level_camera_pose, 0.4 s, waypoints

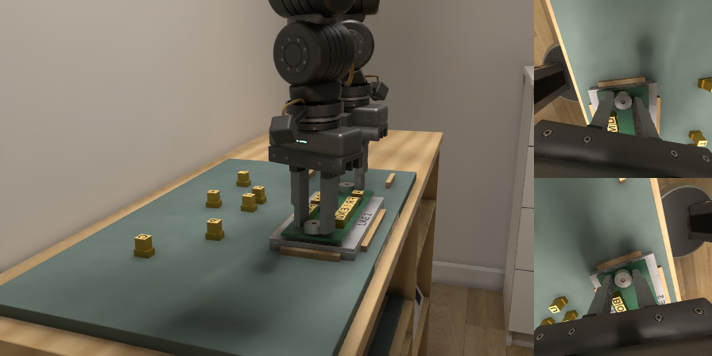R 119 248 821, 0 100 0, 87 0 -49, 30. L 54 248 655, 0 100 0, -75 0 66, 30. Base. Camera 307, -1 28 96, 100 3 0
R530562455500600500587500451030 L513562414500600500425500566030 B500500500

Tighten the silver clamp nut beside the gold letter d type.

R530562455500600500593500535030 L513562413500600500401500484030
